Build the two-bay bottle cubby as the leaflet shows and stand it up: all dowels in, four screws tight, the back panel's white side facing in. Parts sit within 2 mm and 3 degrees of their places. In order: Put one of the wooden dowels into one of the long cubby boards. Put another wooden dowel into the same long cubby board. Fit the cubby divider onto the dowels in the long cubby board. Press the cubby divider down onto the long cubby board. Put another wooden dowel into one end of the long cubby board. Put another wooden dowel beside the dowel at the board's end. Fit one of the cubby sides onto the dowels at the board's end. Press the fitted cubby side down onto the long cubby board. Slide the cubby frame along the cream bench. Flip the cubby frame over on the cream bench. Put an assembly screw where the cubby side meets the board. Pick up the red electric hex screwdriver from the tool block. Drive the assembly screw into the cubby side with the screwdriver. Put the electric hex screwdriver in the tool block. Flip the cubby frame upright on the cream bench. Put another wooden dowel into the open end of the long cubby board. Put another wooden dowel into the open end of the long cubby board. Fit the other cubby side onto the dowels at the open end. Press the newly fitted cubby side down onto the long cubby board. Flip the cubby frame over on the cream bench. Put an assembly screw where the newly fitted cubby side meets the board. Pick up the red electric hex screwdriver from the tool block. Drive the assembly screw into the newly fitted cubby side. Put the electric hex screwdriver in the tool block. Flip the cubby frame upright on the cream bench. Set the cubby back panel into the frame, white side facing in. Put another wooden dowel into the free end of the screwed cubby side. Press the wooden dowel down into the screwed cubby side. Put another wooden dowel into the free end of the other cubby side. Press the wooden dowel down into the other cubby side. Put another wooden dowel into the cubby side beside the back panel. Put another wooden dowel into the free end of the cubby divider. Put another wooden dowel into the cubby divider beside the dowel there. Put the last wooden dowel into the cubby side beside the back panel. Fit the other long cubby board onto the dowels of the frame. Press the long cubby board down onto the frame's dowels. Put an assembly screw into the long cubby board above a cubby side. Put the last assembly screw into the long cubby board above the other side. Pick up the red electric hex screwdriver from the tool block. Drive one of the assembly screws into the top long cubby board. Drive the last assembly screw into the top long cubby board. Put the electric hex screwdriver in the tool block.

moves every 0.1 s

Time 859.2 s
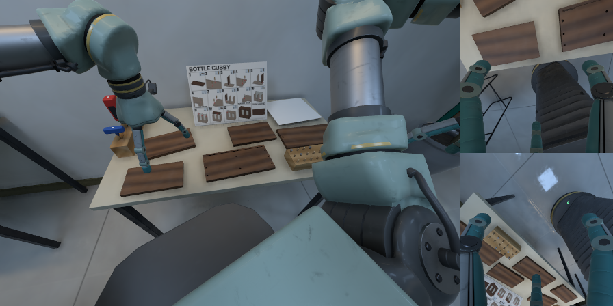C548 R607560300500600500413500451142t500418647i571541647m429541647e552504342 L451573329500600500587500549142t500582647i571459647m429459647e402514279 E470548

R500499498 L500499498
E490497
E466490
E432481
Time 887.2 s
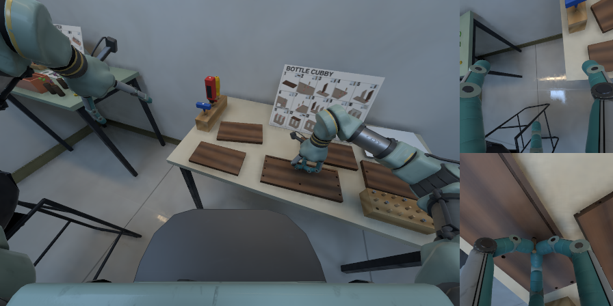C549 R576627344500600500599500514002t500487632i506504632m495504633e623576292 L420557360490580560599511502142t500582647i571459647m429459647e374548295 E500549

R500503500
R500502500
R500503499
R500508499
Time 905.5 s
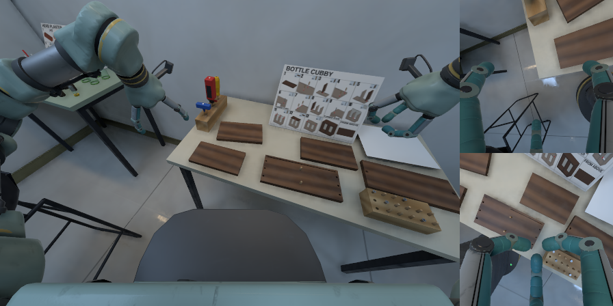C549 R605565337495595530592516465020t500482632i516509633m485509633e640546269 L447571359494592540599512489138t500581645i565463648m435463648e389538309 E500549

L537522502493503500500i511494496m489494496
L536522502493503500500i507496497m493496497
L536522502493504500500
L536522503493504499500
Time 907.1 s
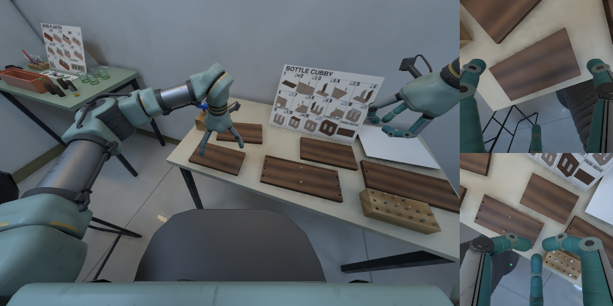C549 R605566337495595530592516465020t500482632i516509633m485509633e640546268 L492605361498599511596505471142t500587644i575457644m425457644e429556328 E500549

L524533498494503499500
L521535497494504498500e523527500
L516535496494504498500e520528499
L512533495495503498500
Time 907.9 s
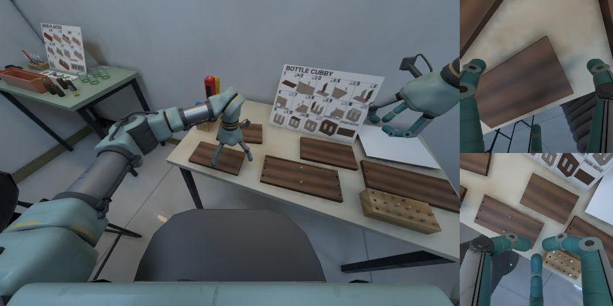C549 R605565337495595530592516466020t500482632i516509633m485509633e640546268 L502622359500600500594500465142t500587644i575457644m425457644e438567328 E500549

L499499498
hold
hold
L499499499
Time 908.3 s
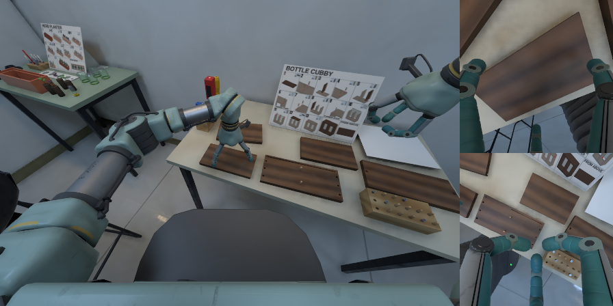C549 R605565337495595530592516466020t500482632i516509633m485509633e640546268 L502622359500600500594499465142t500587644i575457644m425457644e438568328 E500549

L500498499
L506495497
L513492494
L520493492
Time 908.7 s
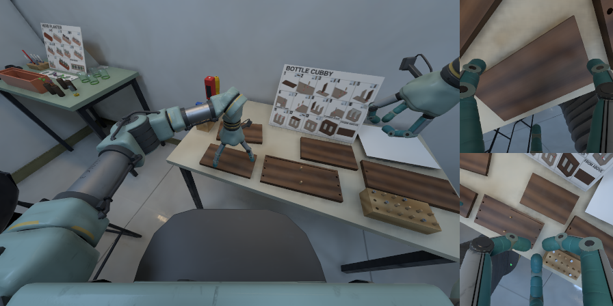C549 R605565337495595530592516466020t500482632i516509633m485509633e640546268 L504621358501600500594499466142t500587644i575457644m425457644e440567328 E500549

L523496490
L523502491500499501500
L520506492e520499500
L514506494
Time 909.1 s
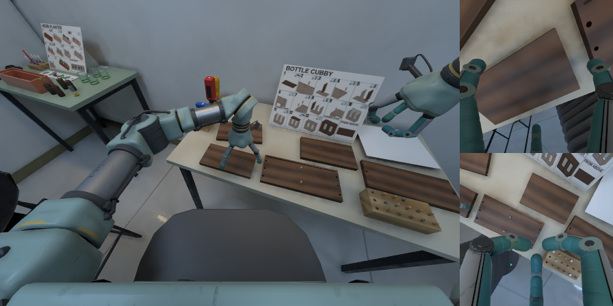C549 R605565337495595530592516465020t500482632i516509633m485509633e640546268 L511622356500600500594500466142t500587644i575457644m425457644e446567329 E500549

hold
hold
hold
hold
L498506500501500499500
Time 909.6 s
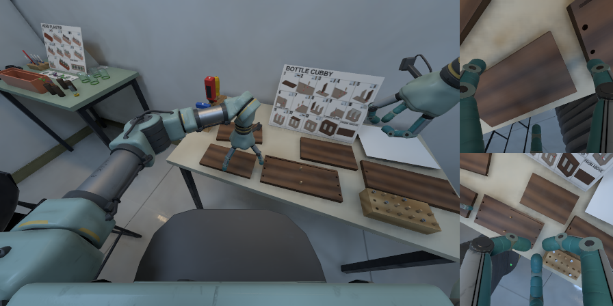C549 R605565337495595530592516466020t500482632i516509633m485509633e640546268 L513622355500600500594500466142t500587644i575457644m425457644e447566329 E500549

L498514500
L497520500
L498522500
L498521500
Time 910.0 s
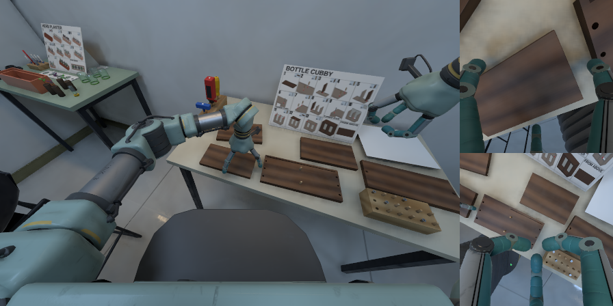C549 R605566337495595530592516466020t500482632i516509633m485509633e640546268 L512629356500600500594500466142t500587644i575457644m425457644e447570328 E500549

L499519499
L499513499
Lt500496502i497502502m503502502
L498500499t500493503
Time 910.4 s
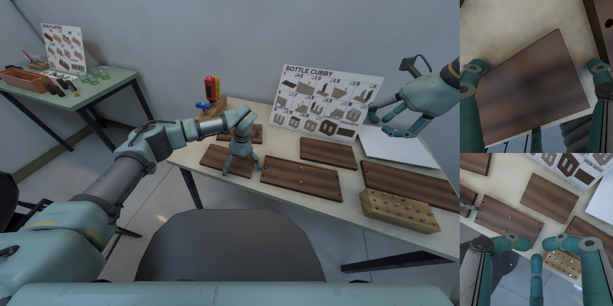C549 R605565337495595530592516466020t500482632i516509633m485509633e640546269 L512633356500600500594500466142t500587644i575457644m425457644e447573327 E500549

L497497500t500484506i488507505m512507505
L496497500t500474507i475514508m526515508
L496497501t500465506i461522506m540523506
L495499500t500468504i461521504m539521504
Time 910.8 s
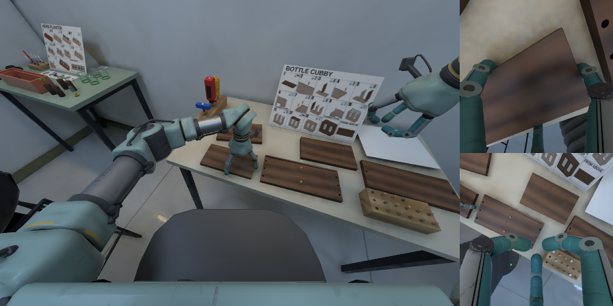C549 R605565337495595530592516466020t500482632i516509633m485509633e640546269 L512632356502600500594499466134t500572649i568465648m431465647e446573327 E500549

L494500501t500472502m539518503
L494500501i462516503m539518503
L494500501t500474502i461516503m540518503
L494501500t500478502i460514503m541516503
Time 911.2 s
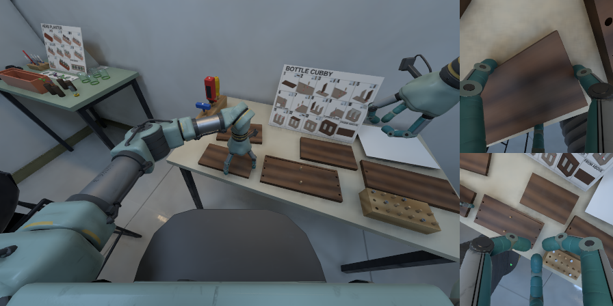C549 R605566337495595530592516465020t500482632i516509633m485509633e639546269 L511632357502600500594498466130t500567650i568468648m432467647e445573327 E500549

L494501500i459513503
L494501500
Li459512503m542514503
L495501500
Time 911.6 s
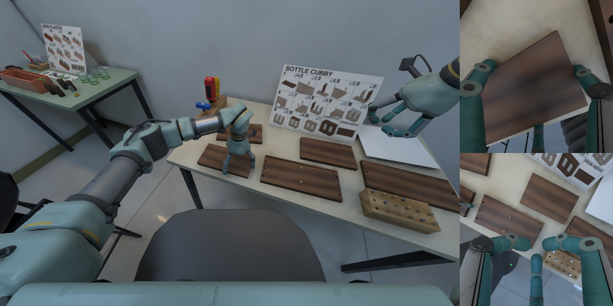C549 R605566337495595530592516466020t500482632i516509633m485509633e639546269 L510632357502600500594498466130t500567650i568467648m432466647e444573327 E500549

Li458511503
hold
L497501500i457510502m543513503
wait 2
L497493500
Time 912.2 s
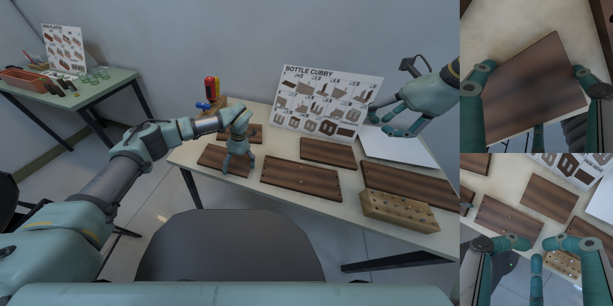C549 R605565337495595530592516466020t500482632i516509633m485509633e639546269 L510632357502600500594498466130t500567650i567466648m432466647e444573327 E500549

L497484500501500501500t500480501i456511502m545513502
L498474499500500499500
L501466498499500497500t500482501i457511502m543511503
L503461497498500493500
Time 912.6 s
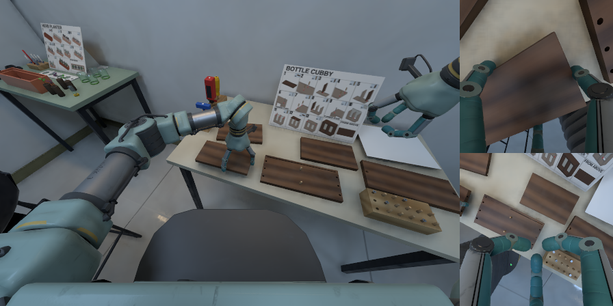C549 R605565337495595530592516465020t500482632i516509633m485509633e640546268 L509625356504600499594496466129t500564651i567464648m431464647e443569328 E500549

L506459496497500490500e494490502
L509458495496500487500t500484501i456511502m544513503
L513459494496500486500t500485501
L516459493495500485500m544512503
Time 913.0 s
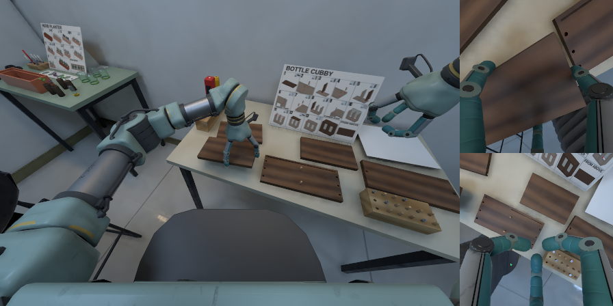C549 R605565337495595530592516466020t500482632i516509633m485509633e640546268 L513612355517598495593482467129t500564651i567464648m432464647e440566328 E500549

L519460493495500484500i456511502
L521461492495500483500t500486501i456510502
L523463491495499483500
L524465490494499482500t500487501m544511503
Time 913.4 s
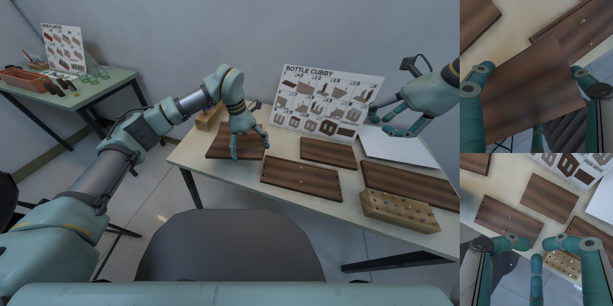C549 R605565337495595530592516466020t500482632i516509633m485509633e640546268 L521601353535593490588464469129t500564651i567463648m431463647e440566328 E500549

L526466490494500482500m545511503
L527467489494500482500i455510502e511514497
L528467489494500481500t500488501i456510502
L529469489494500481500i456509502
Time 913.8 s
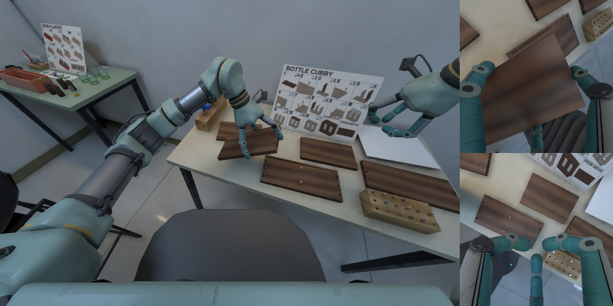C549 R605566337495595530592516465020t500482632i516509633m485509633e640546268 L530591349553583483579445472130t500564651i567463647m432463647e442570328 E500549

L530470488494500481500t500489501m546511503
L531472488494500481500i455510502
L532473488494499480500t500490501m546511503
L532475488494499480500i455509503m546511503
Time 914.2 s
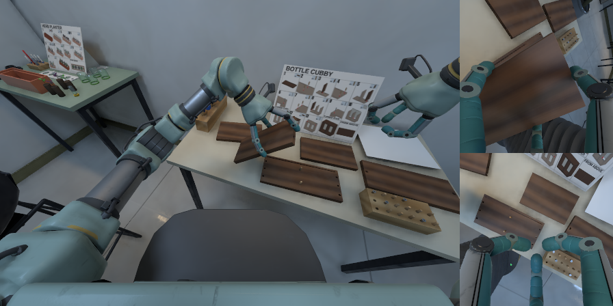C549 R605566337495595530592516465020t500482632i516509633m485509633e640546268 L541582346569569478565428477130t500563651i567463647m432462647e447575326 E500549

L533476487493500479500t500491501
L533479487493500479500
L534481487493500478500i453510502m546511503
L534484487493500478500t500492501m547511503
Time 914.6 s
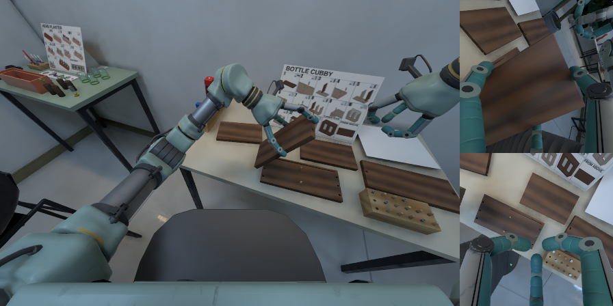C549 R605566337495595530592516465020t500482632i516509633m485509633e640546268 L552576342583550473547413483130t500563651i567462647m432461647e454583323 E500549

L534487487493500478500e532534480
L532492488493500477500t500493501i454509503
L531498488493500477500i453509502
L527505490493499478500t500494500
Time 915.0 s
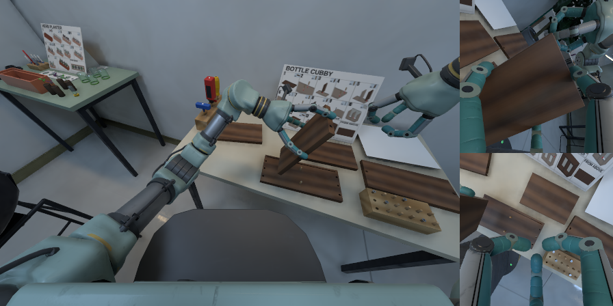C549 R605565337495595530592516466020t500482632i516509633m485509633e639546268 L563573338592526470524403491130t500563651i567461647m432461647e464594317 E500549

L524512491493499479500m548511502
L518520492493499480500
L513525494494500482500m548510502
L507521496496500488500t500495500m549510502
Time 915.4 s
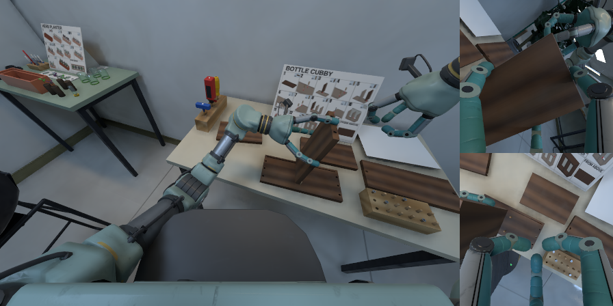C549 R605565337495595530592516465020t500482632i516509633m485509633e639546269 L569579336595504469504400498130t500562651i567461647m432461647e470605307 E500549

L503512498498500493500
hold
hold
L499498498
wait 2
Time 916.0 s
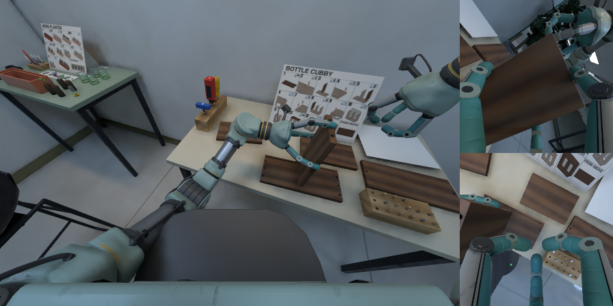C549 R605565337495595530592516466020t500482632i516509633m485509633e639546269 L569581336595500469500400499130t500562650i567461647m432461647e471608304 E500549

L500499499499499498500
L501500500499499497500
hold
hold
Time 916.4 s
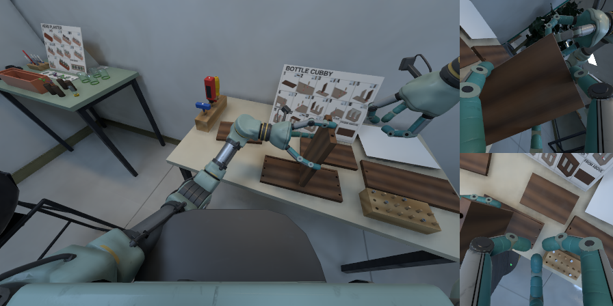C549 R605565337495595530592516466020t500482632i516509633m485509633e639546269 L570582337595498470498400500130t500562650i567461647m432461647e472609303 E500549

hold
hold
Li452510502
hold
L498498498
hold
Lt499496501
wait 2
L499500499
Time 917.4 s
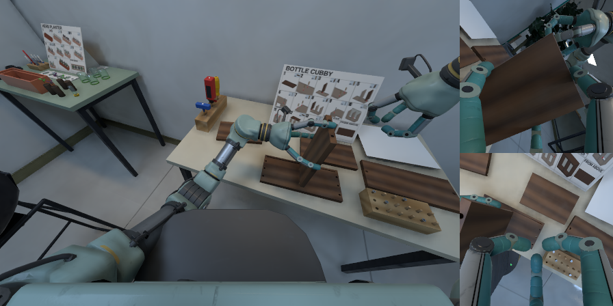C549 R605565337495595530592516466020t500482632i516509633m485509633e639546269 L570582336595497470497400500130t500563651i567461647m432461647e472609303 E500549

L499503500m550511502
L499505500499500500500
L499507499t499496500
L499507499t499496500
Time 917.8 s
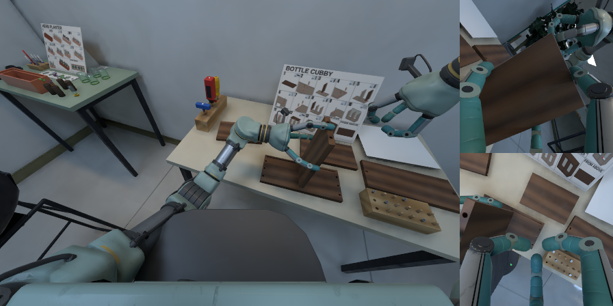C549 R605565337495595530592516465020t500482632i516509633m485509633e639546269 L570584337595497470498400501130t500563651i567461647m432461647e472610303 E500549

L499507498t499496500
L499506498
L499505499500500500500
hold
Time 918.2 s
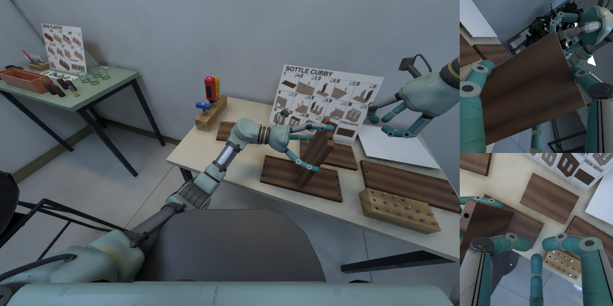C549 R605565337495595530592516466020t500482632i516509633m485509633e640546269 L570585337595497470497400501130t500565650i568463647m433462647e472610303 E500549

hold
Lt499495501
L499502499
Lt500496501i462511504m538512504
Lt500498500i488503503m512503503
L499500499t500501500i501499500m499499500
Lt500501500i502497500m498497500
Lt500502501i502496500m498497500
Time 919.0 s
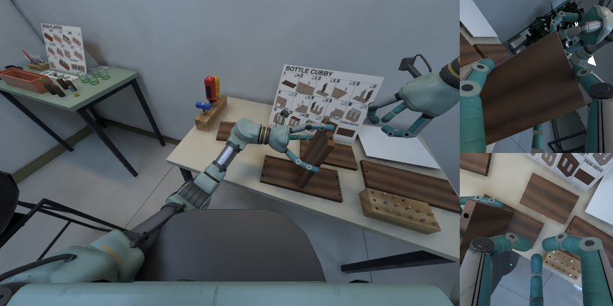C549 R605565337495595530592516465020t500482632i516509633m485509633e639546269 L570585337595497470497400501135t500568650i571464647m430463647e472610302 E500549

Lt500503501i502497499m498497499
Lt500519493i509492493m491492493
Lt500519492i509492493
Li506494496m494495496
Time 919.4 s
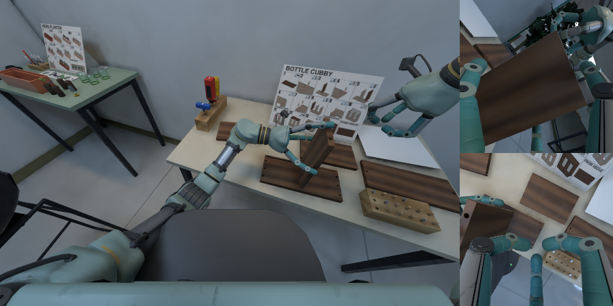C549 R605565337495595530592516466020t500482632i516509633m485509633e639546269 L570585337595497470497400501142t500583646i577457643m423456642e472610302 E500549

Lt500506496i501498499m499499499
Lt500503499
Lt500502499
L497498499
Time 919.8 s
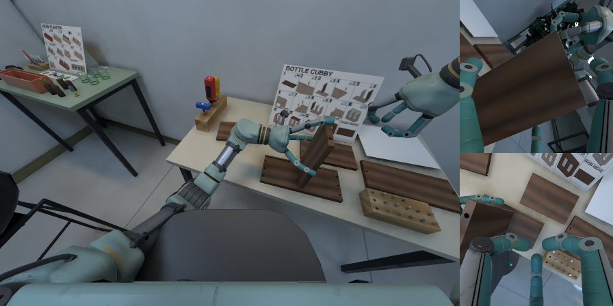C549 R605565337495595530592516466020t500482632i516509633m485509633e639546269 L570585337595497470497400501142t500590642i578455642m422455641e472610302 E500549

L488495502
L477489505e489499505
L470475508e485494510
L468460509e485488515
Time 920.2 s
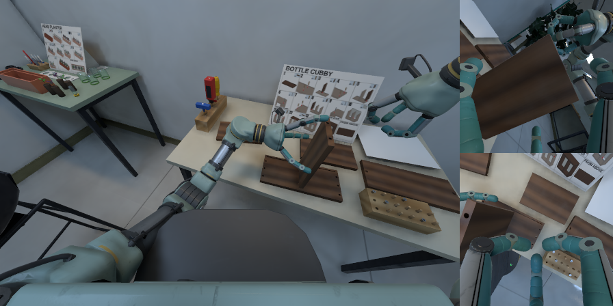C549 R605565337495595530592516465020t500482632i516509633m485509633e639546269 L565583338595497470497400501142t500590642i578455642m422455642e469611303 E500549

L471446507e488481520
L476440506
L482444504
L486454502
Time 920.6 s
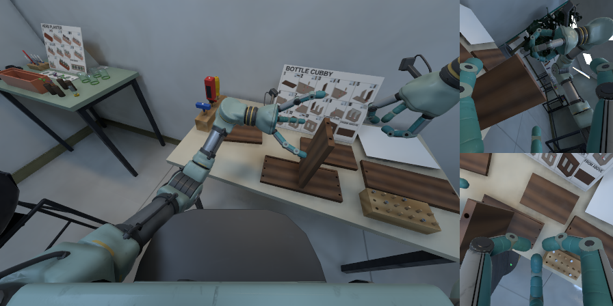C549 R605566337495595530592516466020t500482632i516509633m485509633e640546269 L557566341595497470497400501142t500590642i578455642m422455642e465604310 E500549

L491470501
L494484500
hold
hold
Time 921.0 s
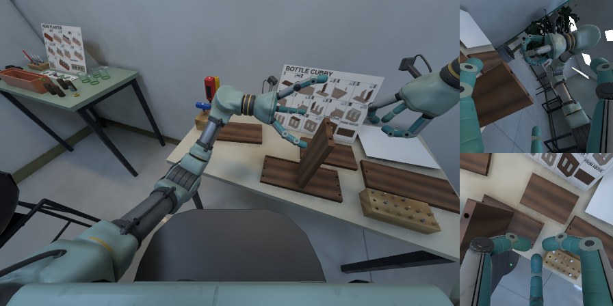C549 R605566337495595530592516465020t500482632i516509633m485509633e640546269 L555559341595497470497400501142t500590642i578455642m422455642e464601312 E500549

hold
Rt500499500
Rt500488507i510506507m490506507
Rt500458513i536521514m464521514
Rt500432505i564537505m436537505
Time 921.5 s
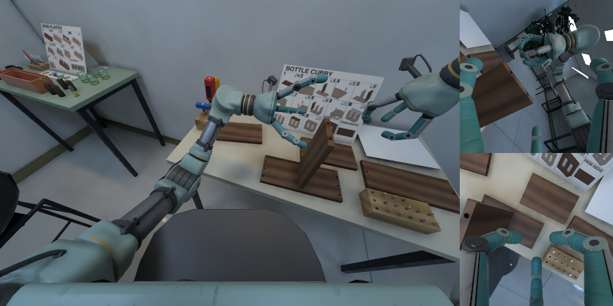C549 R605566337495595530592516465068t500457644i536521645m465521645e639546269 L555559341595497470497400501142t500590642i578455642m422455642e464601312 E500549

Rt500427490i568539489m432539489
Rt500447481i548528481m452528481
hold
Rt500491493
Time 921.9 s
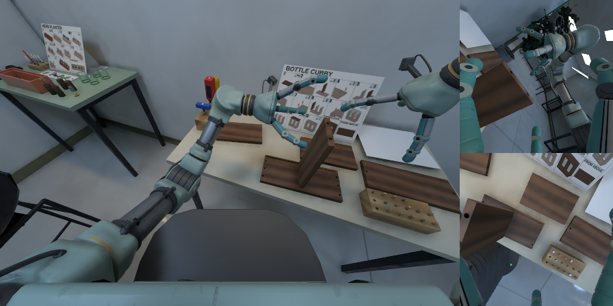C549 R605566337495595530592516466142t500392628i594554630m406555630e639546269 L555559341595497470497400501142t500590642i578455642m422455642e464601312 E500549

hold
R499498499 L499498498
R499495499e499500503 L499495498e502496500
R499489499e499493503 L499489498e502490500
R499481499e499485503 L499480499e502481500
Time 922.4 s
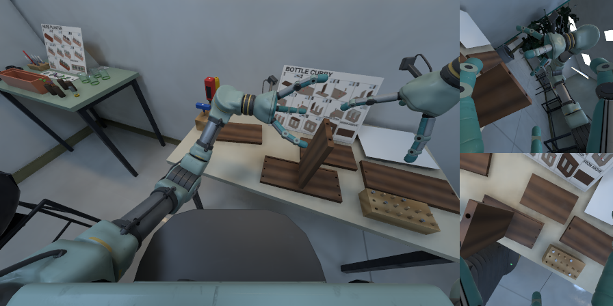C549 R605565337495595530592516466142t500392627i594555629m405555629e639547269 L555559341595497470497400501142t500590642i578455642m422455642e465602312 E500549

R499472499e499476503 L499472499e502473501
R499465498e499470503 L499465499e501468502
R499464499e499469503 L499465499e501467503
R499466499e499470503 L499467499e501468502
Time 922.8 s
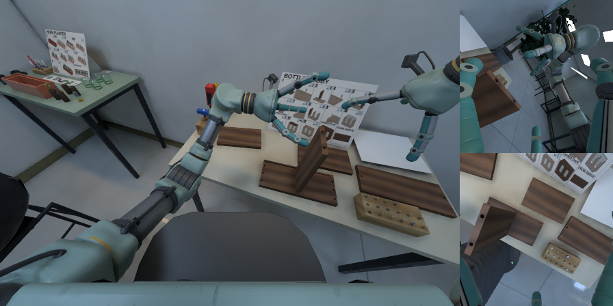C549 R605564337495595530592516466142t500392627i594555629m405555629e639547269 L555558341595497470497400501142t500590642i578455642m422455642e465601313 E500549

R498469499e499472502 L499469499e501470501
R498471499e499473502 L499470499e501471501
R498473499e499474502 L498472499e501472501
R499473499e499475502 L498473498e500472500
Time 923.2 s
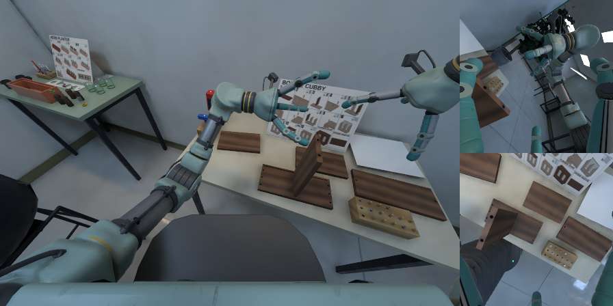C549 R605564337495595530592516465142t500392627i594555629m405555629e639547269 L555557341595497470497400501142t500590642i578455642m422455642e465601313 E500549

R499471499e500473501 L498472498e500471500
R499469498e500471501 L499470498e501469500
R499468498e500470501 L499468499e501468501
R499469498e499471501 L499469499e501469501
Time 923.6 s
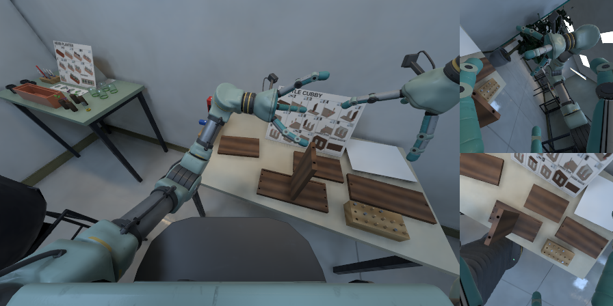C549 R605564337495595530592516466142t500392627i594555629m405555629e639547269 L555557341595497470497400501142t500590642i578455642m422455642e465601313 E500549

R499473499e500474501 L499473499e501472500
R499480499e500479500 L499480499e500477498
hold
hold
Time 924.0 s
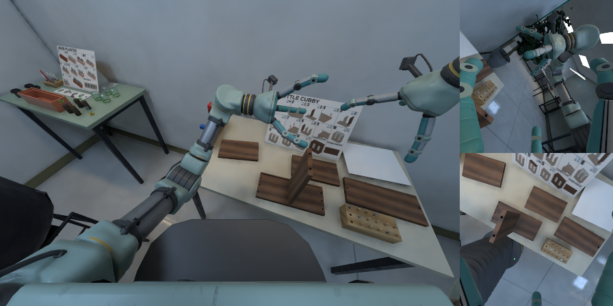C549 R605565337495595530592516466142t500392627i594555629m405555629e639547269 L555559341595497470497400501142t500590642i578455642m422455642e465601312 E500549

hold
hold
hold
hold
hold
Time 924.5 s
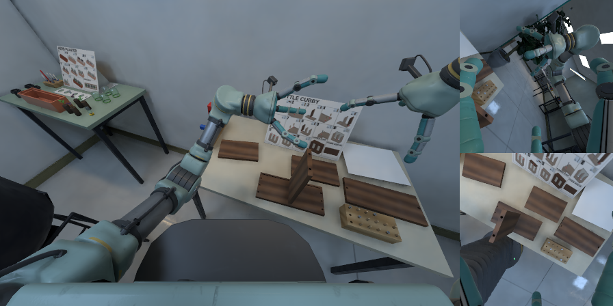C549 R605566337495595530592516465142t500392627i594555629m405555629e639547269 L555559341595497470497400501142t500590642i578455642m422455642e465601312 E500549

B500496495
B499485482
B498472467
B497461453
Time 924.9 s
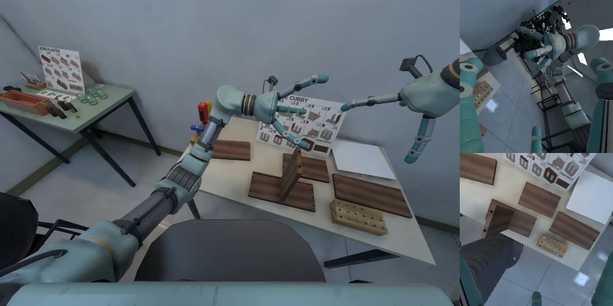C549 R606565336496595530593515465142t500392627i594555629m405555629e640547270 L556559341595496470496400501142t500590642i578455642m422455642e465601311 E500549

B495453443
B494448438
B495449440
B496454445
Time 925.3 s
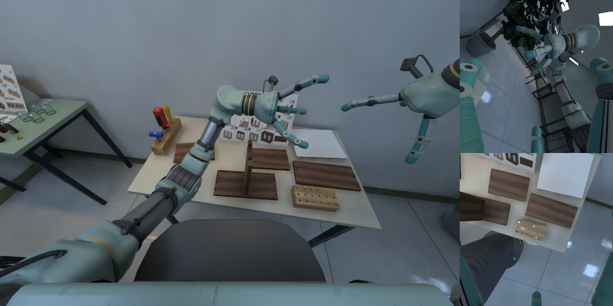C549 R605566336494595530592517465142t500392627i594555629m405555629e634547271 L555559341595498470498400501142t500590642i578455642m422455642e459601311 E500549

B497463455
B498475469
B499488486
hold
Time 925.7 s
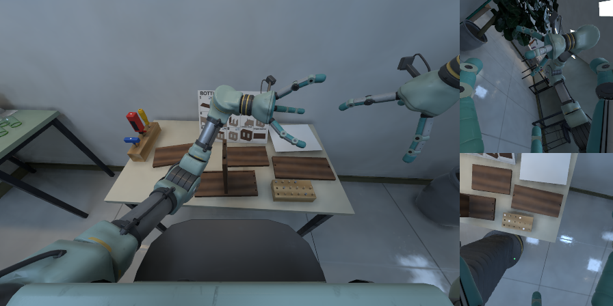C549 R603566337494595530592517466142t500392627i594555629m405555629e637547270 L553559341595497470497400501142t500590642i578455642m422455642e462601312 E500549

hold
hold
hold
L505499497
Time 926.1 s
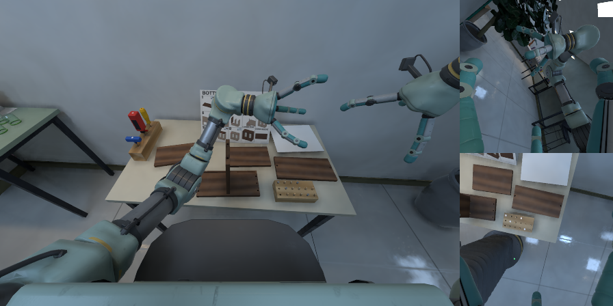C549 R605565337495595530592516465142t500392627i594555629m405555629e640547269 L555559341595497470497400501142t500590642i578455642m422455642e465601312 E500549

hold
hold
hold
R497498499 L487491502500501505500t500497502i497501502m501500501
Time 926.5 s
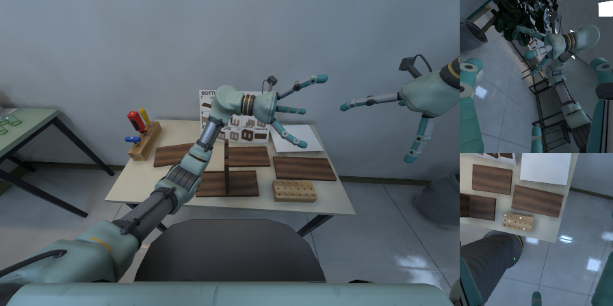C549 R605565337495595530592516466142t500392627i594555629m405555629e639547269 L555559341595497470497400501142t500590642i578455642m422455642e464601312 E500549

L480484504500501510500t500488505i490505505m508505505
L472480507501502515500i490506505m509505505
L467481507500502518500t500491503i491505503m509505504
L464486508500502520500t500496501i491506501m509505502
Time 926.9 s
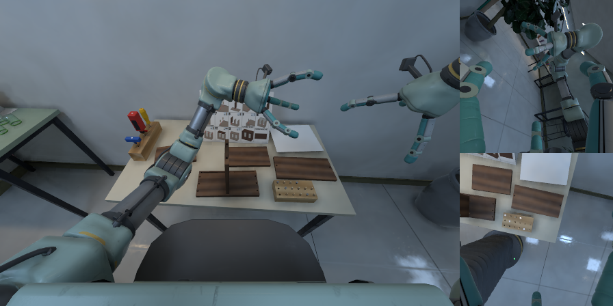C549 R605566337495595530592516466142t500392627i594555629m405555629e639547269 L547555344594512468513401501141t500578647i568461646m431460646e458593318 E500549

L462490508500502521500t500497500i489507500m512507500
L462495509501502522500t500497500i490506500m510506500
L463498509501502523500t500493500i490506500m510506500
L464502508501501523500t500490500i489506500m510506500
